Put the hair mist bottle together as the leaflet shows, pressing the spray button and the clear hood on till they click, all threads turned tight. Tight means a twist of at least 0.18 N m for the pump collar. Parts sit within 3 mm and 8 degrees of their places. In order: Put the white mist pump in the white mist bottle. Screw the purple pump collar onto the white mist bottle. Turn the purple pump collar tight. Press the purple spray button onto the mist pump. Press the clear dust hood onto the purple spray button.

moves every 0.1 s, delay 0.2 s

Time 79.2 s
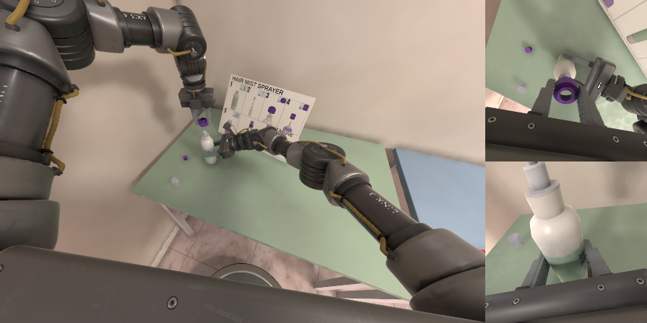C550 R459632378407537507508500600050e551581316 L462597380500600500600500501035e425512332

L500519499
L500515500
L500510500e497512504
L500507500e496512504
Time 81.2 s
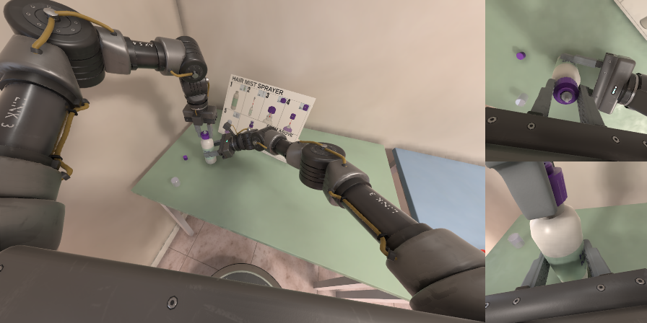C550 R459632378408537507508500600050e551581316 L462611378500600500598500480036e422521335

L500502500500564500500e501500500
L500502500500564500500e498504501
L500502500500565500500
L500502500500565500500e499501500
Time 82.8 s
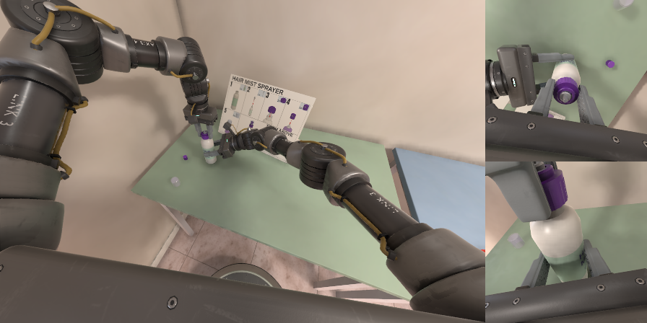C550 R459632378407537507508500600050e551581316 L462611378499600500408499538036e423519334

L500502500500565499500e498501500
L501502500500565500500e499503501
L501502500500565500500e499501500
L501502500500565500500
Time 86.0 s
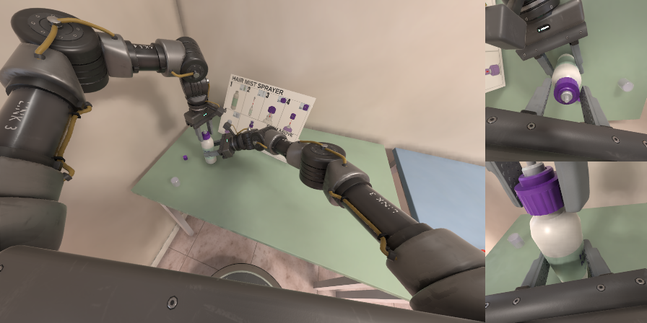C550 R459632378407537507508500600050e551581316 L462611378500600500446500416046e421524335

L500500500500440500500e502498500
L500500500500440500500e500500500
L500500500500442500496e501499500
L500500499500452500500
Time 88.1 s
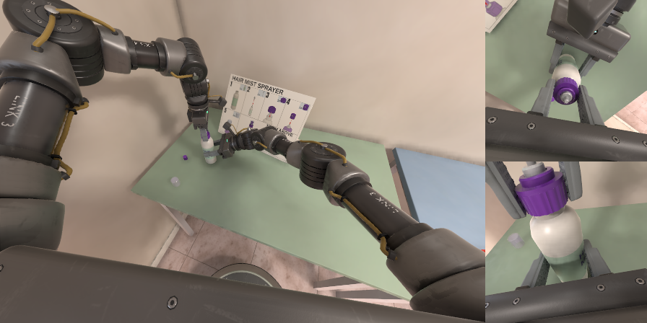C550 R459632378408537507508500600050e551581316 L462611378500600500498500400036e423520334

L500500500500563500500e500500500
L500500500500563500500
L500500500500562500500e499503501
L500500500500562500500
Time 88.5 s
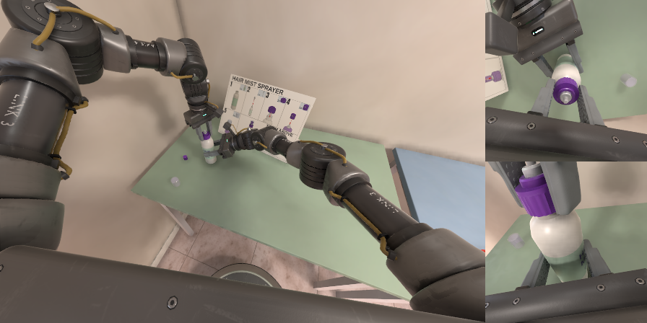C550 R459632378407537507508501600050e551581316 L462612378500600500424500434036e423519334

L500500500500563500500e499501500
L500500500500564500500e499501500
R500500499 L500500500500563500500
L500500500500563500500e498501500
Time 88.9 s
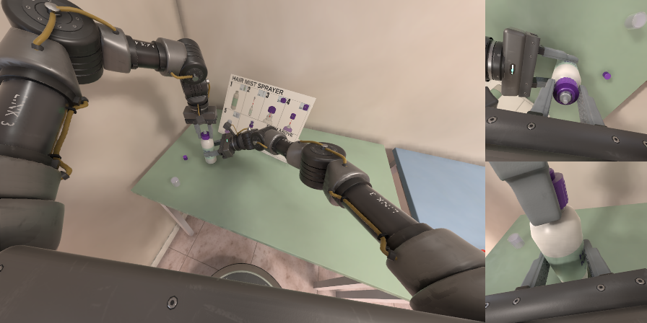C550 R459632378407537507508500600050e551581316 L462612377500600500401500511036e424519334

L501500500500563500500e498502500
L501500501500563499500
L500500501500563499500e499501500
L500500500500564499500
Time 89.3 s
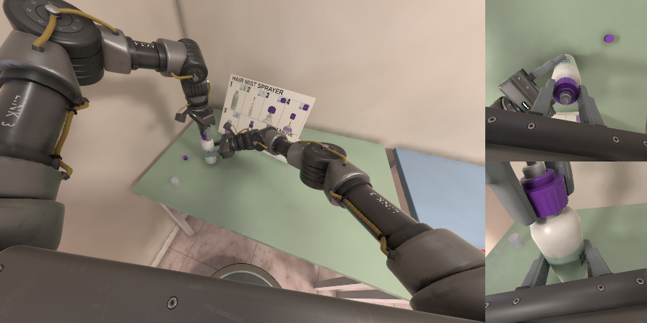C550 R459632378407537507508500600050e551581316 L462612377500600500442500581036e423520334

L500500500501563500500e497501500
L501500500500556500500
L501500500500546500500
L501500500500537500505
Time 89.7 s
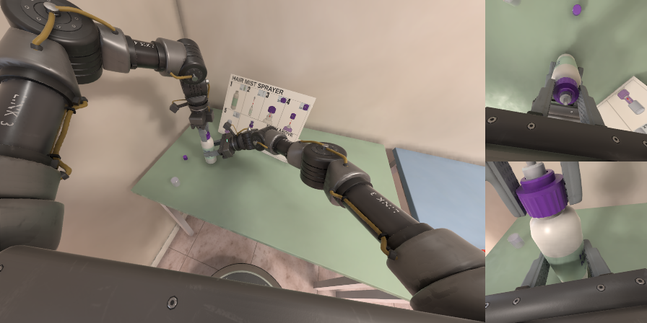C550 R459632378407537508509500600050e552581316 L462612378500600500520500598036e423519334

L500500500500533500500
L500500500500527500500
L500500500500516500505
L500500500500506500505
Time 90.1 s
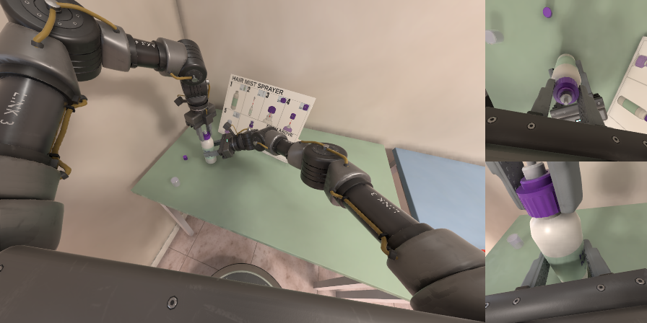C550 R459632378408537509509500600050e552582316 L462612378500600500563500577036e424518334

hold
hold
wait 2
L500500500500499500515
L500500500500498500500
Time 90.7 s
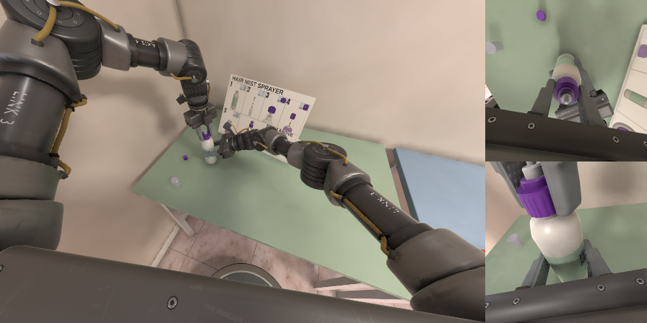C550 R459632378408537508509500600050e552581316 L462612378500600500570500572036e425517334

hold
hold
L500486499
L497473500500498500500
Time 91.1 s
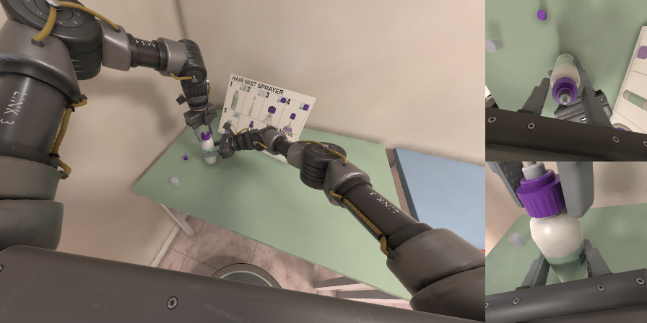C550 R459632378407537507508500600050e551581316 L462612378500600500568500573051e425517334

L483471501500485500497
L466484502500471500500
L454506503500461500500
L451525504500460500500
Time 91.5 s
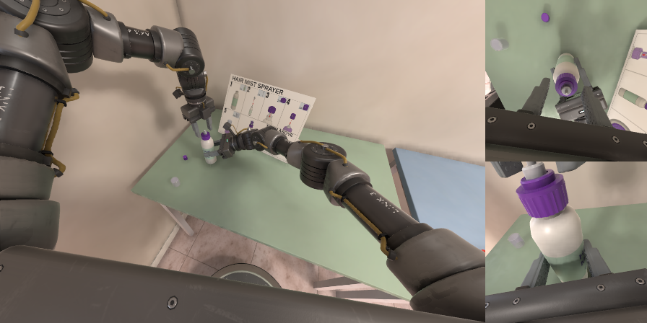C550 R459632378407537507508500600050e551581316 L460604378500600500564500577051e423513332

L457541503500464500500
L464547503500469500500e470541504
L471552502500474500500e476546505
L474553502500478500497
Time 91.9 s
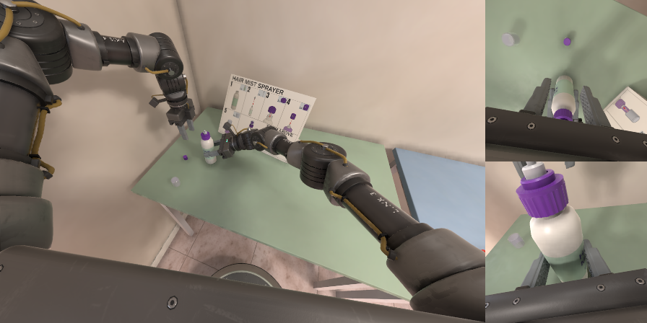C550 R459632378408537507508500600050e552581316 L443611379500600500518500598048e410519331

L479546502500484500500
L485535501501488500500
L493519500501493500500
L498507500
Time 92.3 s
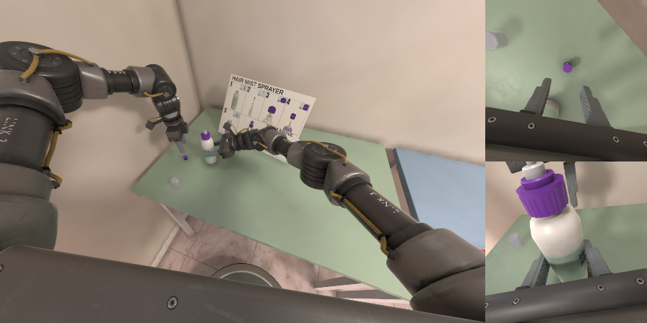C550 R459632378408537507508500600050e552581316 L433631380501600499488501599044e403536333

hold
hold
hold
hold
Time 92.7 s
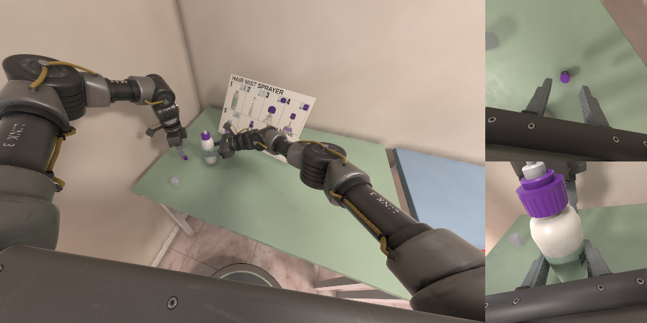C550 R459632378407537507508500600050e551581316 L431636380501600500482500598045e401539333

hold
L500511499500500501495
L500521498500500501489
L501527498
L501523500
L500517500
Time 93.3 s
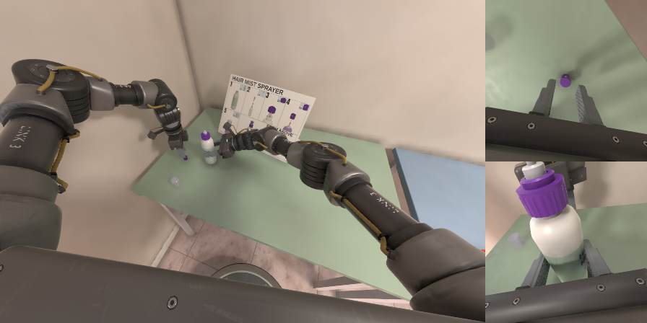C550 R459632378407537507508500600050e551581316 L431641380500600500482500598034e402541333

L500512500
L500506499
L500504499
L500501500
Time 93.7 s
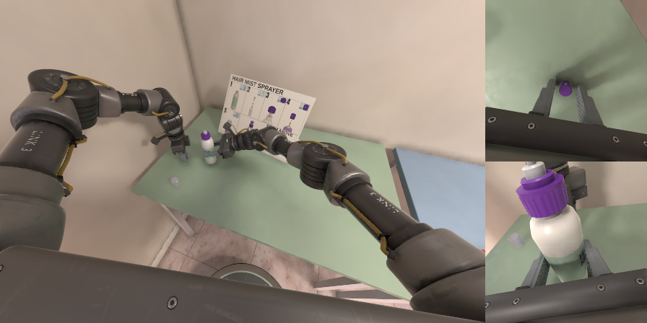C550 R459632378407537507508500600050e551581316 L431647380500600500482500598034e403546334

hold
hold
hold
L500500500500500500467
hold
